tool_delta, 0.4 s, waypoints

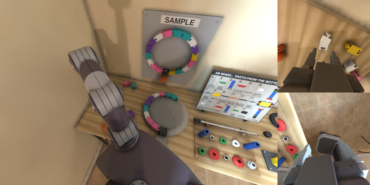R 458 660 -123, 0 100 0, -25 0 -97, 94. L -276 707 441, 0 100 1, 6 -1 100, 47. Base. Head 40 54. Camera 1496, 0 81 59, 100 0 0

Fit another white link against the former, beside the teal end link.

R500500500 L501497533500500502500 E499500
